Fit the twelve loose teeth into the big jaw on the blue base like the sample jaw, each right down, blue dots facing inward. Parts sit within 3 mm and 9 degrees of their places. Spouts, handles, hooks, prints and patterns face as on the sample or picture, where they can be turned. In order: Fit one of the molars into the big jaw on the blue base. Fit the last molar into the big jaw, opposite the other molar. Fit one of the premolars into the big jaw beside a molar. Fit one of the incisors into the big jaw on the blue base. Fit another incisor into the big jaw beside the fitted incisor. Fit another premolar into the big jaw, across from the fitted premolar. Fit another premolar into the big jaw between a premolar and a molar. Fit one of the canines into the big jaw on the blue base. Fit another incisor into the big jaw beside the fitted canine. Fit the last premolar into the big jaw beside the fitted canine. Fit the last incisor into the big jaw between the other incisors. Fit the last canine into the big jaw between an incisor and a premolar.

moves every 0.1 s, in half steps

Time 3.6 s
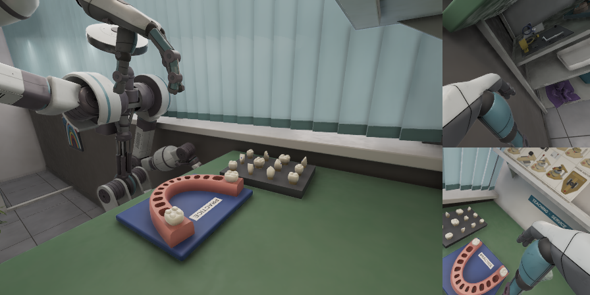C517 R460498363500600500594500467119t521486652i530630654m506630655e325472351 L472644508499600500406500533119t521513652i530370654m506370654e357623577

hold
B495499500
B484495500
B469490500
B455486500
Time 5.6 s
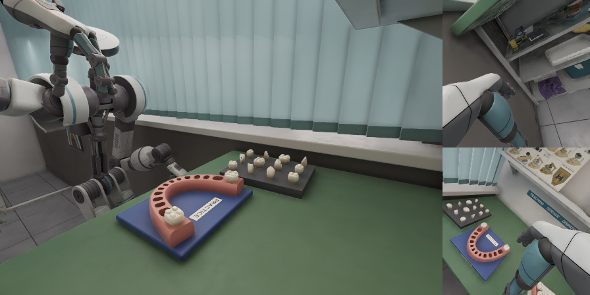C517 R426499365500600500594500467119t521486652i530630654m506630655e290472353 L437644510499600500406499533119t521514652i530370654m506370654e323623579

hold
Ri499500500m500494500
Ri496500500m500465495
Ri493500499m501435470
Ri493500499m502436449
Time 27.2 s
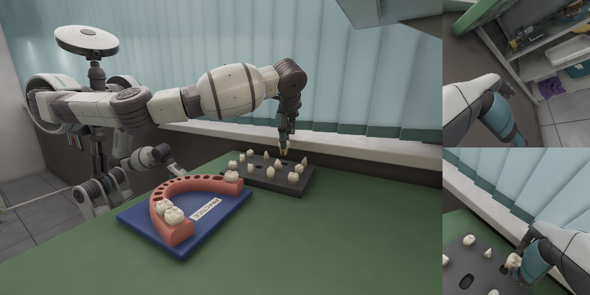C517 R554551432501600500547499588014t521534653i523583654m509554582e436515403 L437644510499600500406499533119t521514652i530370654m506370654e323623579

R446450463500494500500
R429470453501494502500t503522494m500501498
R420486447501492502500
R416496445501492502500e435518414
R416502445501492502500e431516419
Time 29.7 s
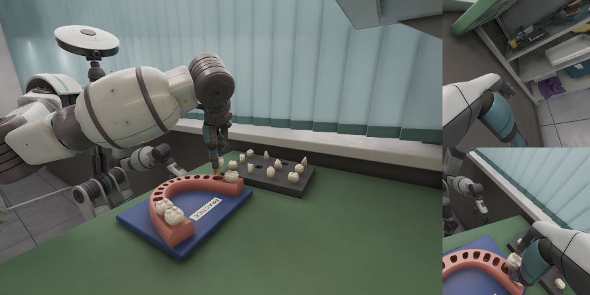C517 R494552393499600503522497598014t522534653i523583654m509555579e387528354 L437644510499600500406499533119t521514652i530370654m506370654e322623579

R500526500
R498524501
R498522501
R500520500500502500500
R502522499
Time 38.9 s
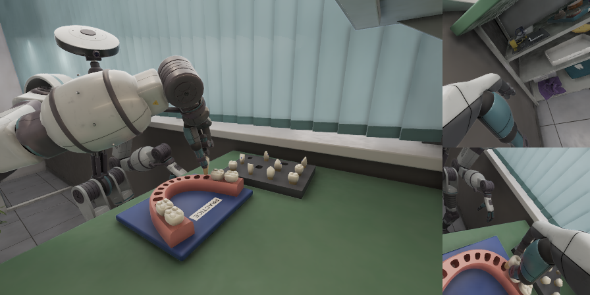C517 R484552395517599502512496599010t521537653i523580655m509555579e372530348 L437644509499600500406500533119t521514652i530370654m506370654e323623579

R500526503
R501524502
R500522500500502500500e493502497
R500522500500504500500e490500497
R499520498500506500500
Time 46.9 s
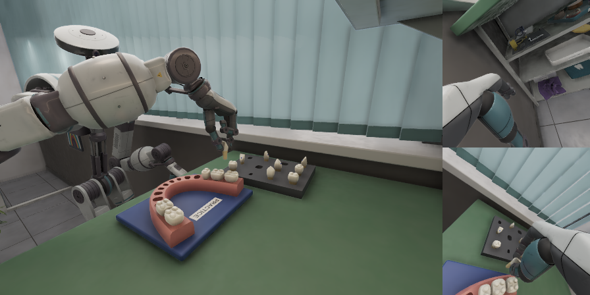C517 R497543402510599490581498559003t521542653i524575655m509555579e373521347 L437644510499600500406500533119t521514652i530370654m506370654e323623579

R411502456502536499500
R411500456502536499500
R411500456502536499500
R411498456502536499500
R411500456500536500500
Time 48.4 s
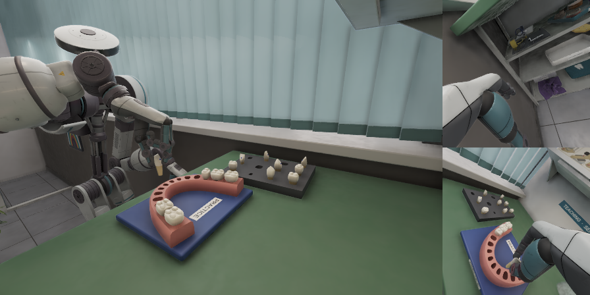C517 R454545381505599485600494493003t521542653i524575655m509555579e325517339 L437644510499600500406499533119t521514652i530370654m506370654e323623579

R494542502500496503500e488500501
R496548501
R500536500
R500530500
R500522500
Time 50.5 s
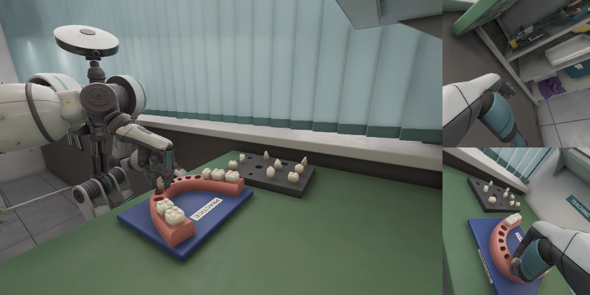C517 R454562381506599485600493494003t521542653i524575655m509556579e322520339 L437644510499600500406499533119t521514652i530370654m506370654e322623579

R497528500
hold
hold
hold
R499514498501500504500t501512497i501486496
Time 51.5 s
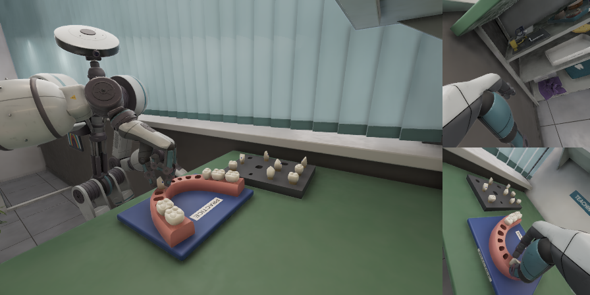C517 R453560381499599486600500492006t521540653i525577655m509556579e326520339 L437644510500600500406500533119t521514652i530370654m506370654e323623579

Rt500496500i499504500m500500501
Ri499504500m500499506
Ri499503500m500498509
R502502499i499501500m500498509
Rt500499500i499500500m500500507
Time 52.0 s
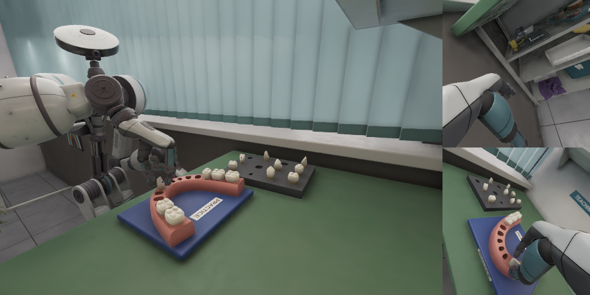C517 R453560381498599486600500492010t521537653i524581655m509554587e326520339 L437644510500600500406500533119t521514652i530370654m506370654e323623579

Rm500500503
Rm500500503
R500504500m500500502
hold
hold
hold
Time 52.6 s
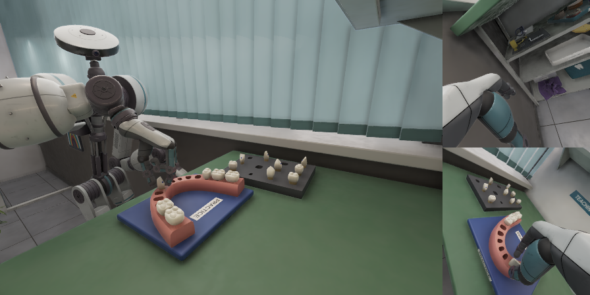C517 R453560381498599486600500492011t521536653i524581655m509554592e327520339 L437644510500600500406500533119t521514652i530370654m506370654e323623579

R501502502502498499500t500502500i500497500m500500501
Rt500505500i500494500
R502502499i500494500
Rt500505500i501494500
Rt500505500i501494500
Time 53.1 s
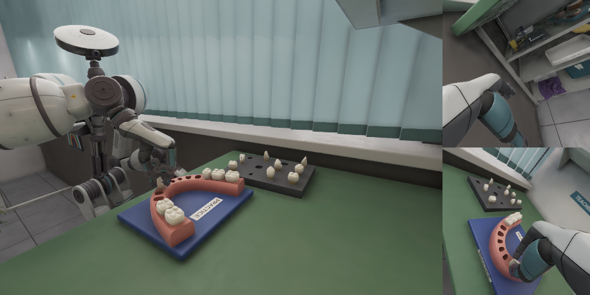C517 R454560381499599487600500493004t521540654i524575655m509554593e326520339 L437644510499600500406500533119t521514652i530370654m506370654e323623579

R500502500t500501499i500498499
R502508499500502500500t501511496i502489496m500500498
R502514499500504500500t502521492i504479491m500499496
R502516499t503529489i505472488
R500520500m500500496
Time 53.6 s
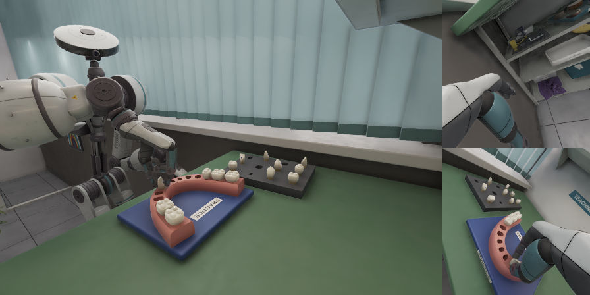C517 R454561381499599486600499491000t520543652i526572655m509553589e326520339 L437644510499600500406500533119t521514652i530370654m506370654e323623579

R500526500t504527490m500500496
R500528500m500500496
Rm500500496
hold
Ri502472488m500500496
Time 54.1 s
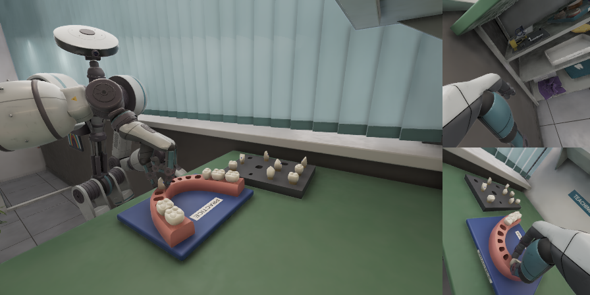C517 R454562381500599486600499490000t520543652i527572655m509554584e326521339 L437644510499600500406499533119t521514652i530370654m506370654e322623579

hold
Rt504520493i502479491
R500518497t503507498i503492498m500500501
R499510496t502500500i502500500m500500502
R500504497t501499500i501500500
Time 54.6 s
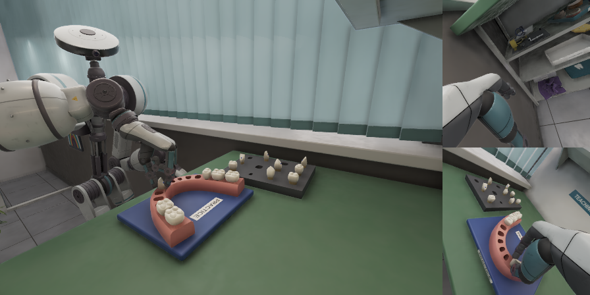C517 R454562381500599486600499491001t519542652i526573655m509554582e327521339 L437644510499600500406499533119t521514652i530370654m506370654e322623579

R499500498i501501500
R500492500t501500500i501501500e502490499
R500482500t501498500i501503500
R500464500t501497500i501503500
R501452502i500504500m500500501
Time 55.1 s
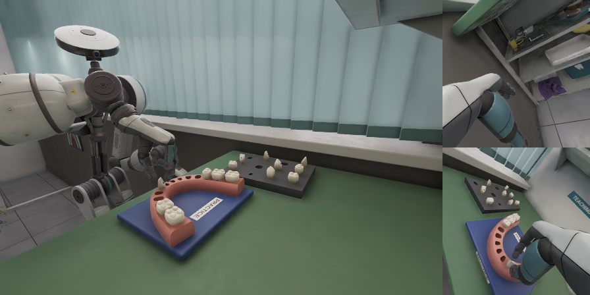C517 R454556381499599486600499491006t520539652i527577655m509554583e327519339 L437643510500600500406500533119t521514652i530370654m506370654e323623579

R509462506502502499500i498503500m500500505
R519482513503506500500t501499501i497502500m500500507
R540494525503510500500t501499501i497501500m500501507
R561496540503510500500i498501500m500501505
R579498554503510500500
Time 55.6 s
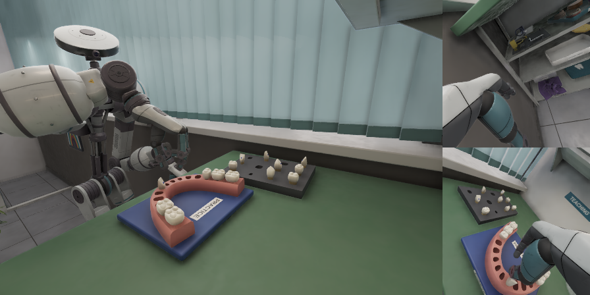C517 R461552386499599489599500485009t521537653i524579655m509554591e339520339 L437644510500600500406500533119t521514652i530370654m506370654e323623579

R587500563503510500500e619508518
R591502568502510499500e621506524
R590500566502510499500e617506529
R590504566503510498500e615510536
R590500563503510498500e611506541
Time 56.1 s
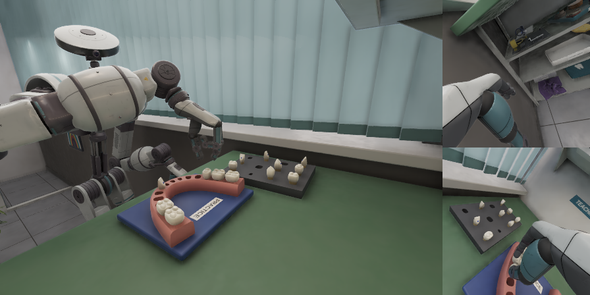C517 R487551405498600493597500475010t521537653i524580655m509554592e370522346 L437644510500600500406500533119t521514652i530370654m506370654e323623579

R590502563503510498500e607504546
R590504566503510498500e603504551
R590500566503510498500e599502555
R590500566502510496500e595500560
R588504564500510497500
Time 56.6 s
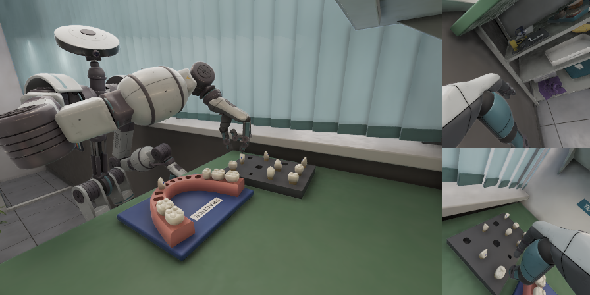C517 R511551422498600496594500466010t521537653i524580655m509554592e397522360 L437644510500600500406500533119t521514652i530370654m506370654e323623579

R588502564502510496500
R591502565503510498500
R590504563503510498500e580494573
R582508559502510496500
R572512552502510496500
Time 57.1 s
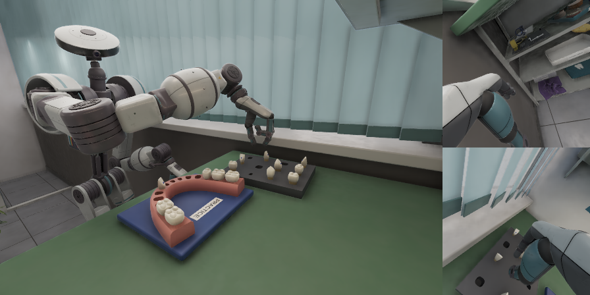C517 R534552439499600499590500457010t521537653i524580655m509554592e419521379 L437644510499600500406499533119t521514652i530370654m506370654e323623579

R553520539502508496500
R534524523502508496500
R515518507
hold
hold
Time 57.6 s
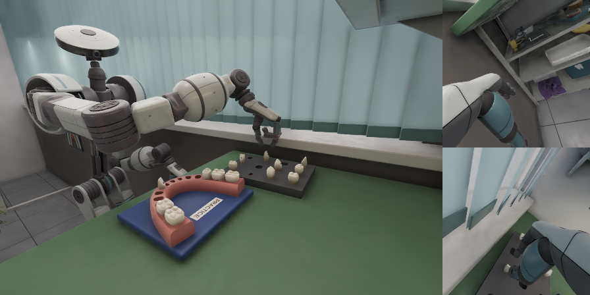C517 R540556443500600500589500453010t521537653i524580655m509554592e426523387 L437644510499600500406500533119t521514652i530370654m506370654e323623579

hold
R500512500500504500500
R500524500501506502500
R500540500
R500546497500502500500e496518498
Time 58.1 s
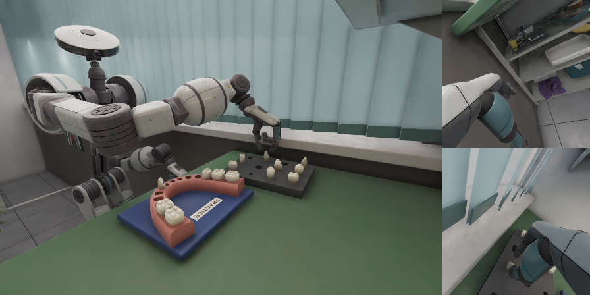C517 R540561443500600501587500451010t521537653i524580655m509554592e426526387 L437644510499600500406499533119t521514652i530370654m506370654e323623579

R499542498
R499528498
R498516501
hold
hold
hold
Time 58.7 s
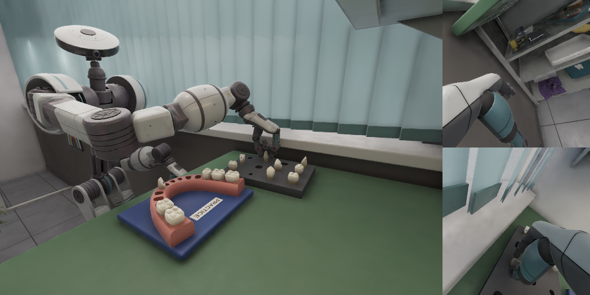C517 R540567443500600500587500451010t521537653i524580655m509554592e425528387 L437644510499600500406500533119t521514652i530370654m506370654e323623579

Rt500502500i500499500
Rt500506500i500495500
hold
Rt500505500i500495500
Rt500501500i500499500
Rt501506498i501494498m500500499
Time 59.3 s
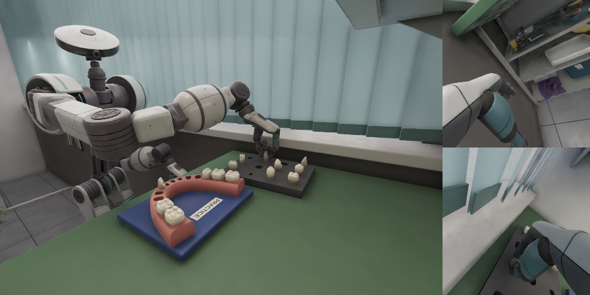C517 R540567443500600500587500451004t521541654i523576655m509554592e425528387 L437644510499600500406500533119t521514652i530370654m506370654e323623579

Rt501511496i502489496m500499496
Rt501514495i502486495
R500498500t501513496m500500496
R500488500m500500496
R500480500m500500496
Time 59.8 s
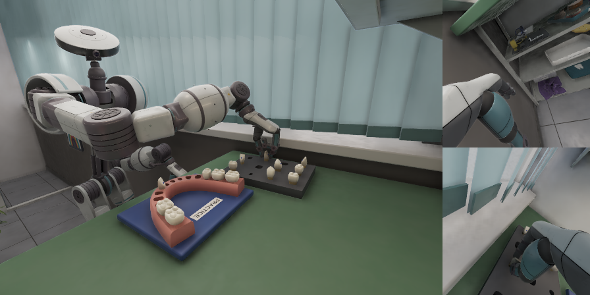C517 R540566443500600500587500451001t521543653i524575654m509554587e425528387 L437644510499600500406499533119t521514652i530370654m506370654e323623579

R500484500m500500496
Rm500500496
hold
R500500500m500500496
hold
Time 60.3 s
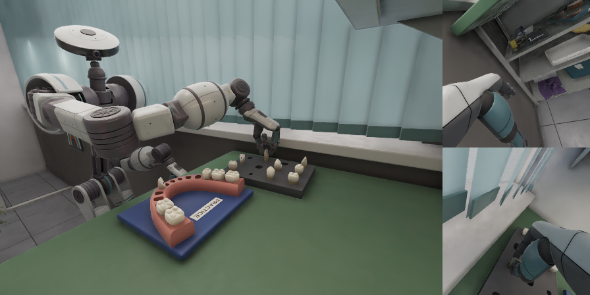C517 R540564443500600500587500451001t521543653i524575654m509554582e425527387 L437644510499600500406499533119t521514652i530370654m506370654e323623579

hold
Rm500502498
R500498500
hold
hold
hold
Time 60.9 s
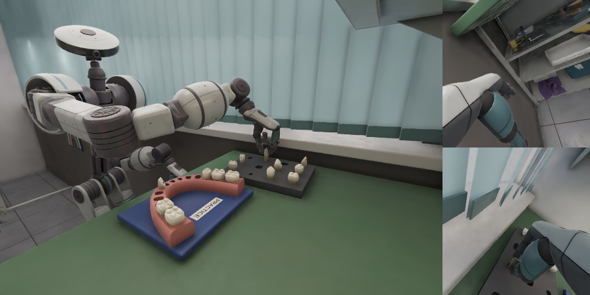C517 R540564443500600500587500451002t521543653i524575654m509556578e425527387 L437644510499600500406500533119t521514652i530370654m506370654e323623579

R500490500
R500478500
R500462500
R497450500e503470500
R491440494e498464494
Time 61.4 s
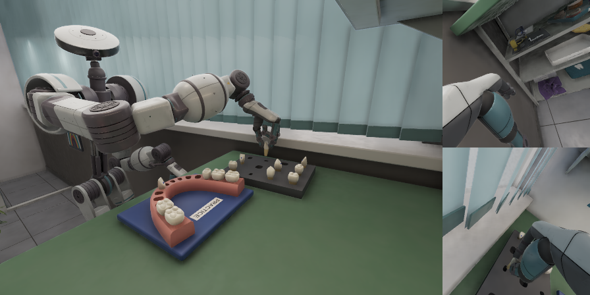C517 R539555443500600500587500451002t521543653i524575654m509556578e426524387 L437644510499600500406500533119t521514652i530370654m506370654e323623579

R481438487500498500500e490468483
R461448474500496500500e475478466
R443458462499496498500
R428470448
R416486442500496500500
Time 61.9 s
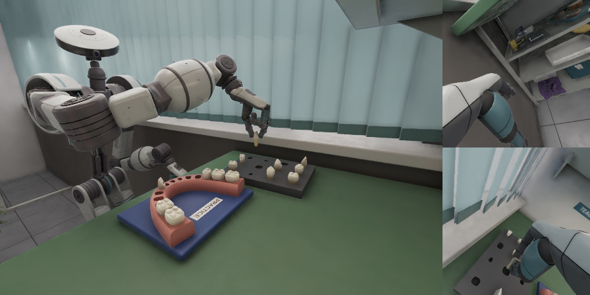C517 R526544434502600500588498453002t521543653i524575654m509556578e417519377 L437644510499600500406499533119t521514652i530370654m506370654e323623579

R411496438500496500500e422506426
R411500438500496500500e418504428
R409500440500496500500e415504433
R411504441e413506437
R412498440500496500500
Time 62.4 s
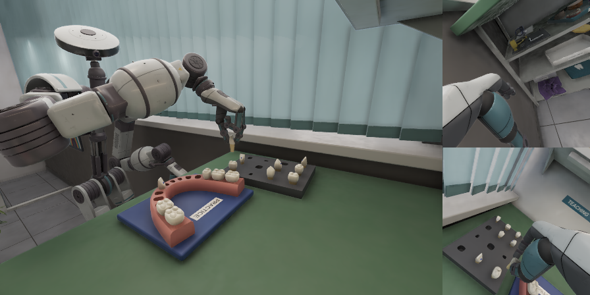C517 R503543418504600499590496456002t521543653i524575654m509556578e395520358 L437644510499600500406500533119t521514652i530370654m506370654e323623579

R411502438
R409500440500496500500
R409500440
R411500438498496501500e394494458
R412500440e389490462
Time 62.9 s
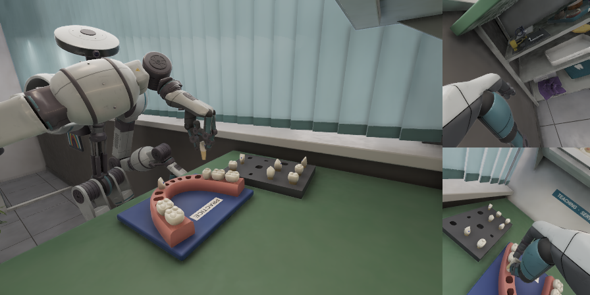C517 R482543404505600498591495459002t521543653i524575654m509556578e369521345 L437644510499600500406500533119t521514652i530370654m506370654e323623579

R412500440500496500500e383490468
R413502442e380492473
R417504444500496500500
R427504449500496500500
R446508463
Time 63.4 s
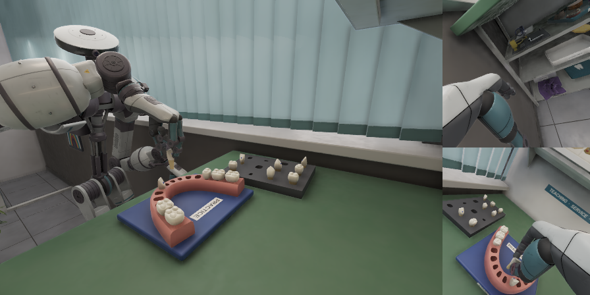C517 R458544388506600498592494462002t521543653i524575654m509556578e338519339 L437644510499600500406500533119t521514652i530370654m506370654e323623579

R466508477500498500500
R487504489
R498502497
hold
hold
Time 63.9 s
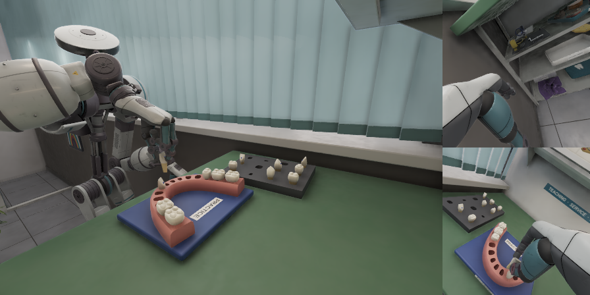C517 R456545386506600498593494463002t521543653i524575654m509556578e331518339 L437644510499600500406499533119t521514652i530370654m506370654e323623579

R498520501500502500500
R497540502500504500500
R498546501
R501536502
R501528502499500498500
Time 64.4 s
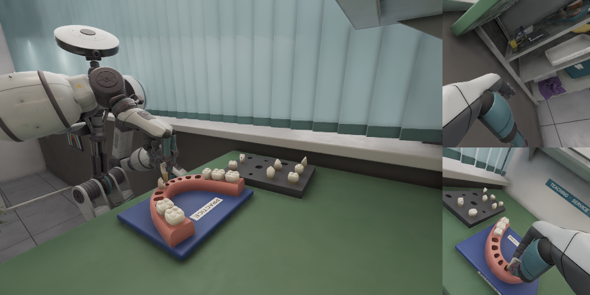C517 R455554386506600498592494461002t521543653i524575654m509556578e330520339 L437644510499600500406500533119t521514652i530370654m506370654e323623579

R500524500
R500520500
R500520500
R500520500
R500520500500502500500
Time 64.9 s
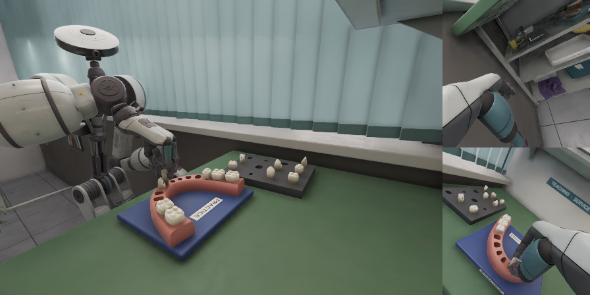C517 R455558386507600497592493461002t521543653i524575654m509556578e329522339 L437644510500600500406500533119t521514652i530370654m506370654e323623579

R500526500
R500532500501502502500
R500534497
R500530497
R500524500
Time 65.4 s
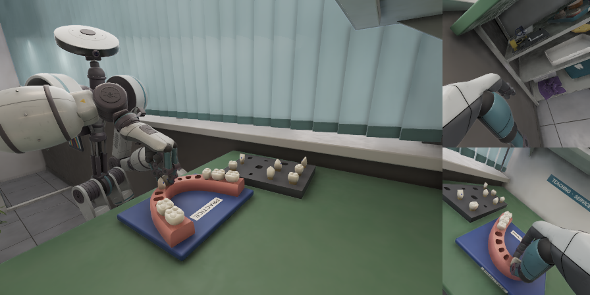C517 R455562386507600497591493460002t521543653i524575654m509556578e329523339 L437644510499600500406499533119t521514652i530370654m506370654e322623579

hold
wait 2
R500520500t503515496i503484495
R500524500t503521493i504477492
hold
R500524500t503517495i503481494m500500501
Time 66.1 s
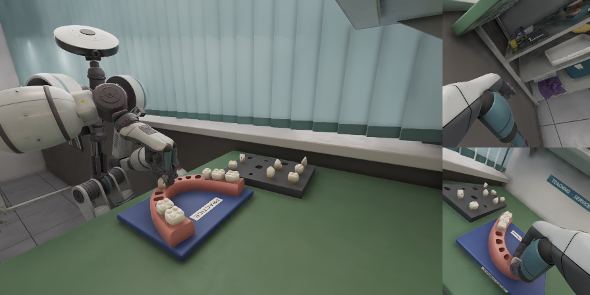C517 R455562387507600497591492460001t521544652i524576654m509556578e329523339 L437644510499600500406500533119t521514652i530370654m506370654e322623579

Rt502512497i502486496m500499502e500498500
Rt502507498i502490497m500499503
Rt502504499i501494498m500499504
Rt501502499i500495499
R500516500t500501500i500498500m500500499
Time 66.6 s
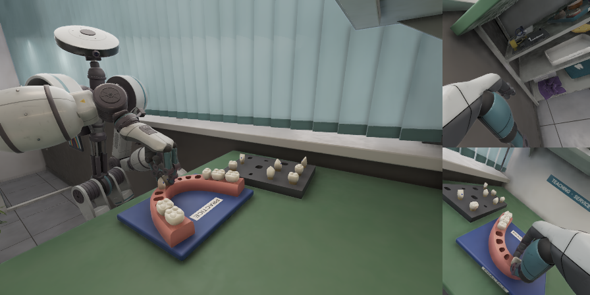C517 R455562387507600497591492460002t520544652i524577654m509555583e329522339 L437644510499600500406500533119t521514652i530370654m506370654e322623579

R502508499t500500501i500499500
R502502499t500499500i500499500
R500498500i500501500
R500492500t500499500
R500484500t500497500i499503500
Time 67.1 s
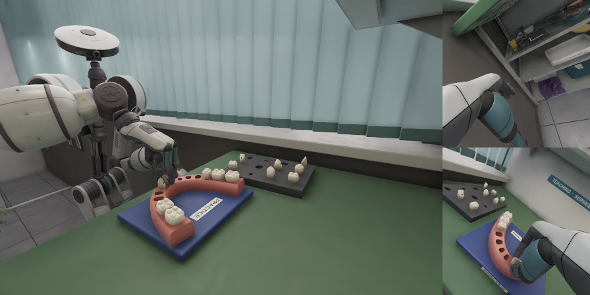C517 R455562387506600497591493460004t520542652i523578655m509555580e329522339 L437644510499600500406500533119t521514652i530370654m506370654e323623579

R500464500t501492501i499507500m500500503
R500452500t501491501m500501505
R506460505500502500500i499504500m500500505
R517478513501502502500t501496500i500501500m500497506
R536490526501502504500m500498506
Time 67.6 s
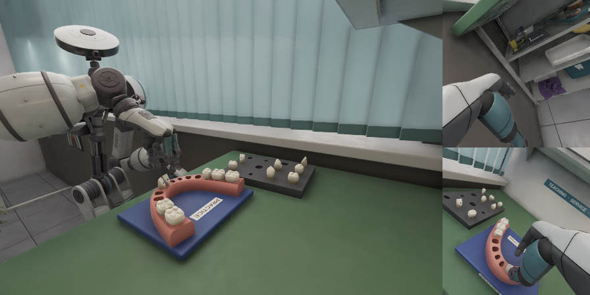C517 R456553387506600497591493459016t521533653i523585655m509555585e333521339 L437644510500600500406500533119t521514652i530370654m506370654e323623579

R555494535501504504500e582506505
R571498547
R579500554501504502500m499501502
R581502560501504502500m499501502
R579502559500504503500
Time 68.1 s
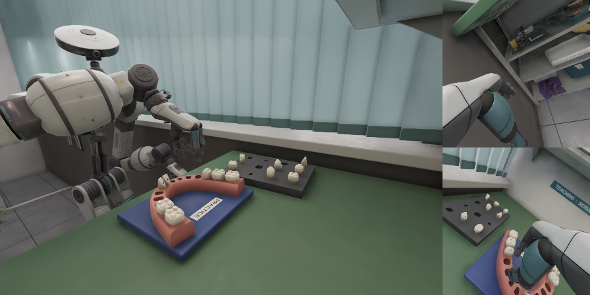C517 R474551400504600499590496456017t521532653i523585655m508554591e359524343 L437644510499600500406500533119t521514652i530370654m506370654e323623579

R579502559e606504534
R581502557501502502500e601500538
R580500556501504502500m500500501e596500541
R578504557e594504545
R573506553500504500500e584504545
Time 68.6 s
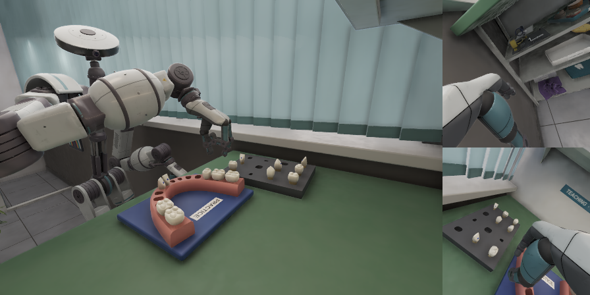C517 R495551415501600500589499454017t521532653i523585655m508554593e386524353 L437644510500600500406500533119t521514652i530370654m506370654e323623579

R564514548e572506542
R547520535500502500500e549508531
R530522521501502502500
R513514508
hold
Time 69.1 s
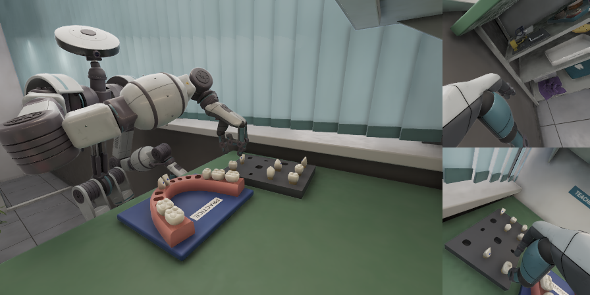C517 R506555423499600500588501452017t521532653i523585655m508554593e399526361 L437644510499600500406500533119t521514652i530370654m506370654e323623579

hold
hold
R498512501500494497500
R497524500500488497500
R499540498499490498500
